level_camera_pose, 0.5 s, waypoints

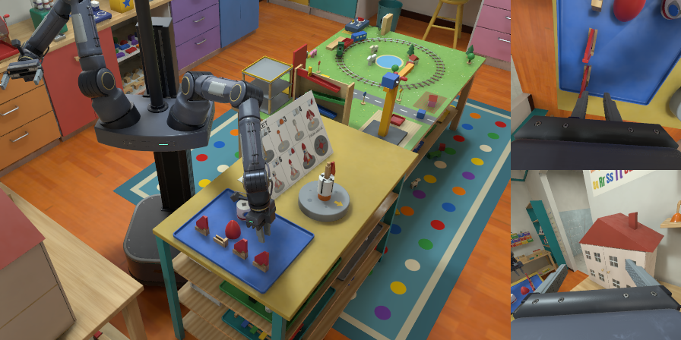R -859 898 1532, 13 7 -99, -99 10 -13, 110. L 35 1194 1060, 13 99 -11, 52 3 86, 28. Base. Camera 1328, 0 65 76, 100 0 0
R285725633513507401401510487110 L509799515513599489552503586028 B500500500

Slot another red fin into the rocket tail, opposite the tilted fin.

L504801509514598489561500579028
